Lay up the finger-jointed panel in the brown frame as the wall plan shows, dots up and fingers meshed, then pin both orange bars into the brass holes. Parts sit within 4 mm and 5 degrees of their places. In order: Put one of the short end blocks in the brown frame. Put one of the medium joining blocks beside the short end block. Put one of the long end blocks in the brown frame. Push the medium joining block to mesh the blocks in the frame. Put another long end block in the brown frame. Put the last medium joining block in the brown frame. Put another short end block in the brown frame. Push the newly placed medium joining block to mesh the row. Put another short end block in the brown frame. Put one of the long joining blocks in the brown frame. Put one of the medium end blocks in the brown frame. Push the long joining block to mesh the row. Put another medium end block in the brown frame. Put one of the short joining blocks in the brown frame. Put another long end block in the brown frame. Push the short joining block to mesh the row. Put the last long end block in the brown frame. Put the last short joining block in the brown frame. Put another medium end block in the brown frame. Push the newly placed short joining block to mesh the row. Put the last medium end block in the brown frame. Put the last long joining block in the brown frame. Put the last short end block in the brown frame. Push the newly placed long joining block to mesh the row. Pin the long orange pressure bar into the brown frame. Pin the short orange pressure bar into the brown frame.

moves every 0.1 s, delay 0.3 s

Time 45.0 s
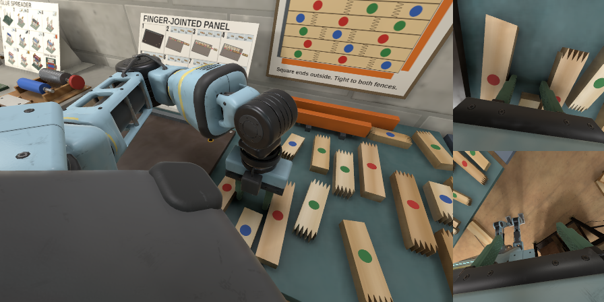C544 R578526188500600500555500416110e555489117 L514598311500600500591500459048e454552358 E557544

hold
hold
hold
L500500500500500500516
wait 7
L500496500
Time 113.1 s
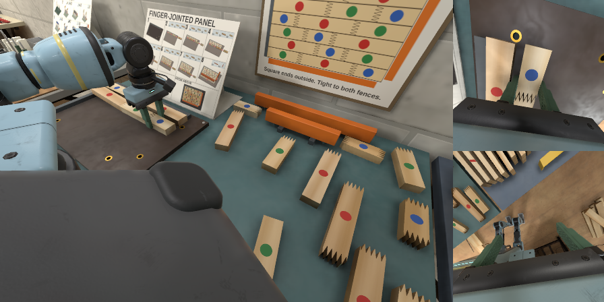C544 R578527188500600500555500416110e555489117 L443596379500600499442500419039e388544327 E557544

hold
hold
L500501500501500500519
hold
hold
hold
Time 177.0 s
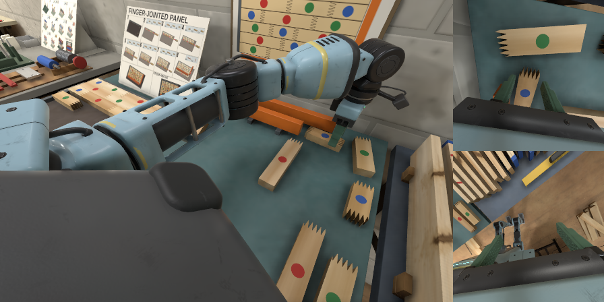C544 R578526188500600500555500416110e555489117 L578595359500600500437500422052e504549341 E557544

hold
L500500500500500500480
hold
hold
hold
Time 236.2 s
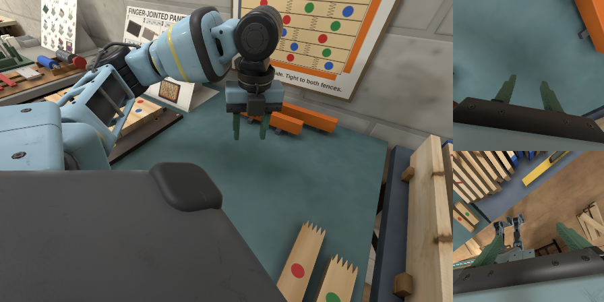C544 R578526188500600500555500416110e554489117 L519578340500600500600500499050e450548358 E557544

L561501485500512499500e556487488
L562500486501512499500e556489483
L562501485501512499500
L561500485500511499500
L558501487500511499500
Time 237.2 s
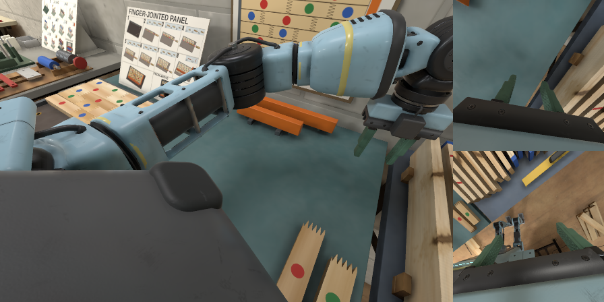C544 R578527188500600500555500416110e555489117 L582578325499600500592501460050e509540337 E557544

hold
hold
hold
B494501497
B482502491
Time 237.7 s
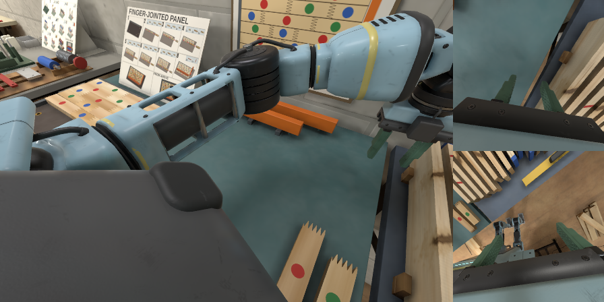C544 R578527188500600500555500416110e555489117 L585578324500600500591500458050e511540335 E557544

L498498499 B469504485
B458506480
B449508476
B442509472
B439510471
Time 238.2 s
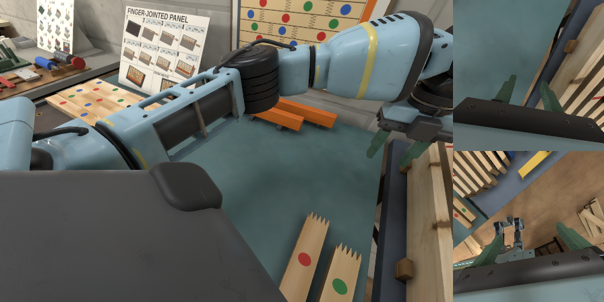C544 R578527188500600500555500416110e555489117 L585578324500600500591500458050e511540335 E557544

B437510470
B437510470
B441509471
B448508474
B456507478
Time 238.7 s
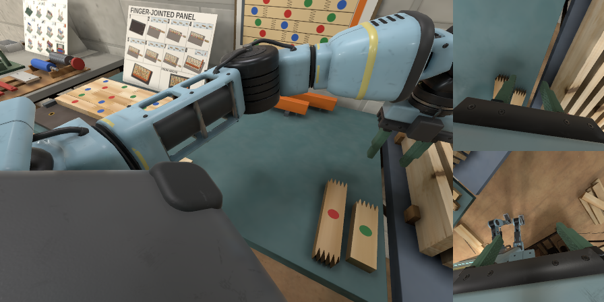C544 R578527188500600500555500416110e555489117 L585578324500600500591500458050e511540335 E557544

B467505484
B478503490
B491501496
hold
hold
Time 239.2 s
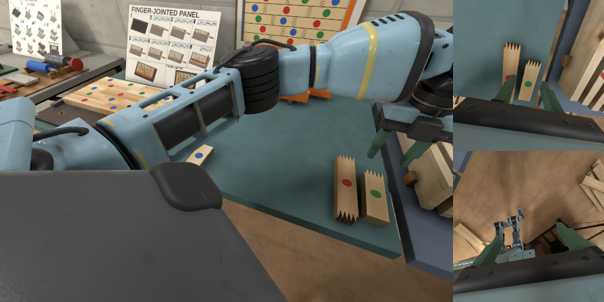C544 R578527188501600500554500416110e555489117 L585578324500600501591500458050e512540335 E557544

hold
hold
hold
hold
hold
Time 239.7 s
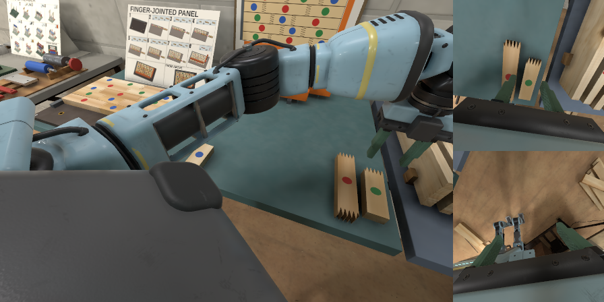C544 R578527188500600500555500416110e555489117 L585578324500600500591500458050e511540335 E557544

L502507500
L505514499
L508523498
L509526498
L507522498
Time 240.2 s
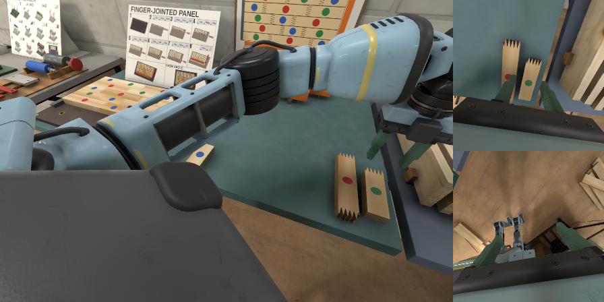C544 R578527188500600500555500416110e555489117 L586581324500600500591500458050e512542334 E557544

L505515499
L503508499
hold
hold
hold
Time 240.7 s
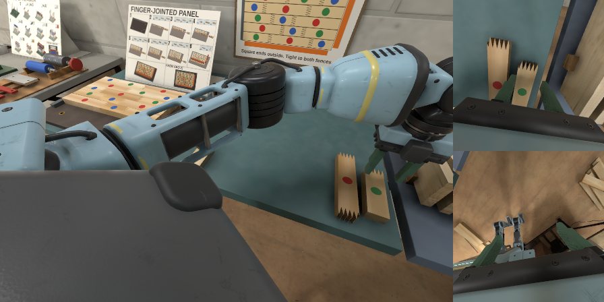C544 R578527188500600500555500416110e555489117 L589591323500600500591500458050e514547332 E557544

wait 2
L497502504
L495505507
L496511505
L499516502
L500516501
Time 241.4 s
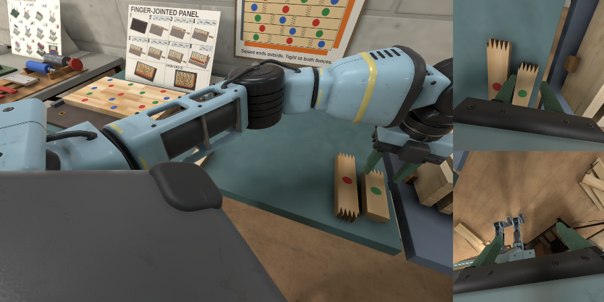C544 R578527188500600500555500416110e555489117 L588592325500600500591500458050e513547333 E557544

L500512500
L499506500
hold
L500500500
L500500500500500500482
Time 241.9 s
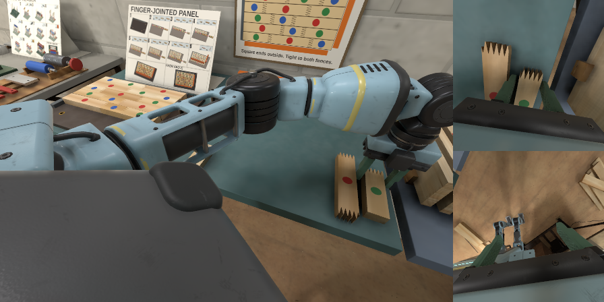C544 R578527188500600500555500416110e555489117 L588598325500600500591500458050e512551334 E557544

hold
L500500500
hold
hold
hold
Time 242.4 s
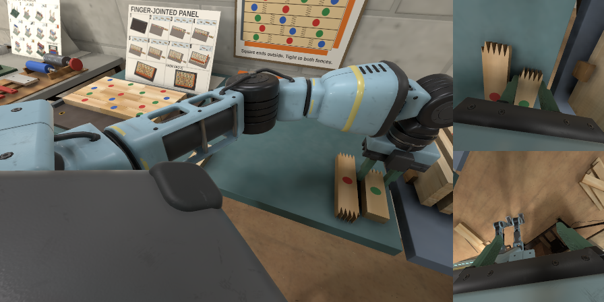C544 R578527188500600500555500416110e555489117 L588598325500600500591500458039e512551334 E557544

L500489500
L500476500e501485500
L497463501500501500500e498477502
L490458503499502500500
L476464508499505500500
L462477513500508500500
L450490518500510501500
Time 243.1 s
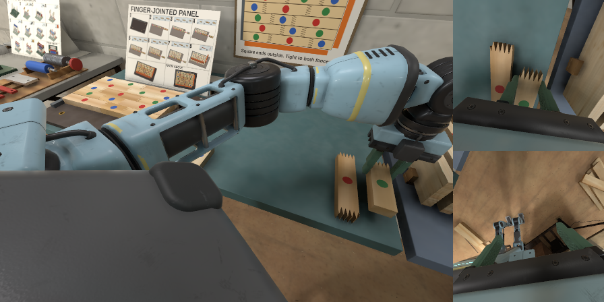C544 R578527188500600500555500416110e555489117 L587587326500600500590500457039e511543335 E557544

L442498520499511501504
L438502520499512501500e441505531
L437502521500513501500
L438501520500513501500
L438502521499513501500
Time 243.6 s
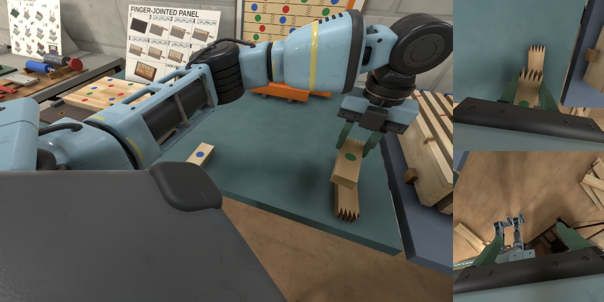C544 R578527188500600500555500416110e555489117 L562579334501600500582500443039e487543351 E557544

L437502521499513501500
L437502521500513500500
L438502520500513500500e435497498
L438501521500512501500e434497493
L438502521500512501500
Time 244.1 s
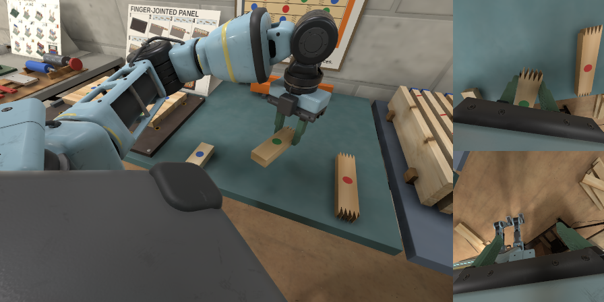C544 R578526188500600500555500416110e555489117 L529579344500600500566500425039e453545358 E557544

L437503521500513501500
L437500521500513501500
L437501521500512501500
L438501521500512501500e446497469
L438501521500513501500e453499467
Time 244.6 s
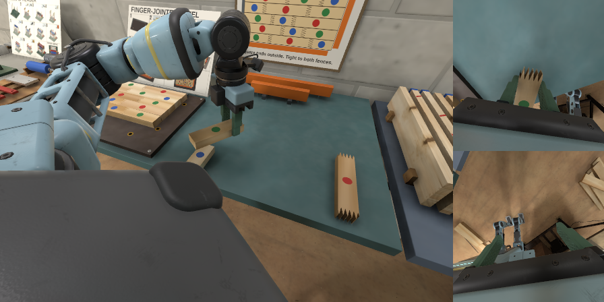C544 R578527188500600500555500416110e555489117 L495581355500600500546500411039e418544350 E557544

L438501521500513501500e457499465
L437501520500512501500e463499465
L438501520501512501500e468501466
L437501521501513501500e473502468
L438502521500513501500e479495471
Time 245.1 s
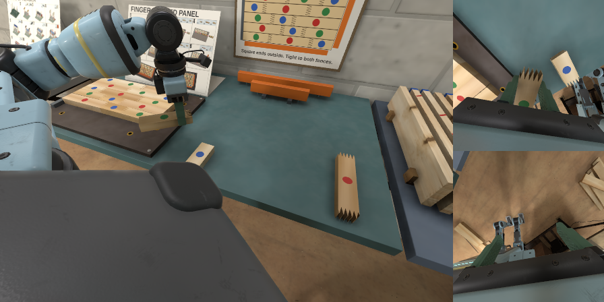C544 R578527188500600500555500416110e555489117 L462582366500600500524500403039e393543332 E557544

L437502520500513501500e482488472
L437501520500513501500e487491478
L437500520500513501500e490497483
L438502520500513501500
L438502520501513501500
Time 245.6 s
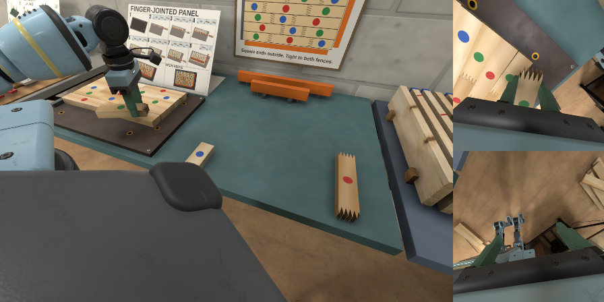C544 R578527188500600500555500416110e555489117 L428583377500600500501500400039e381540316 E557544

L439501520500512501500
L439501520500512501500
L442502519500512502500e506501511
L448502517500511502500
L462501513500509501500
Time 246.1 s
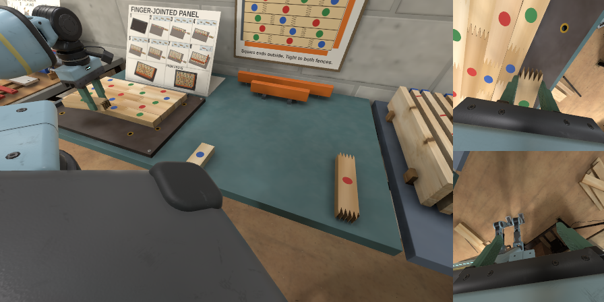C544 R578527188500600500555500416110e555489117 L394584387501600499477500403039e380539314 E557544

L475500509501506501500
L489500505
hold
L501500501
hold
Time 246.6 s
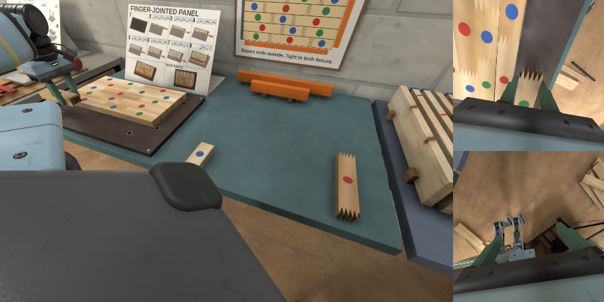C544 R578526188500600500555500416110e555489117 L372584394500600500462500407039e383539319 E557544

hold
hold
hold
L500499501
hold
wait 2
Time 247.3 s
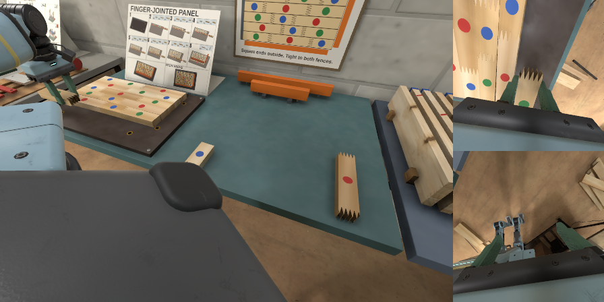C544 R578526188500600500555500416110e555489117 L372584395500600500462500407039e383539319 E557544

L502508499
L503517497500501500500
L503523497
L502524498
L499518500
L496510501
